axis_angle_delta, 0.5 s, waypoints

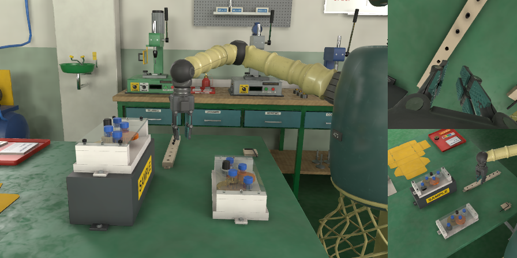R 696 -205 938, 0 1 -100, -98 -18 0, 30. Base. Camera 762 1029 1271, -9 -97 -25, -100 9 2

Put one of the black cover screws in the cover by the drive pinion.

position: 2.8 -9.2 -1.8; rotation: -0.04 0.00 -1.00 16.0
base: 0.0 0.0 0.0
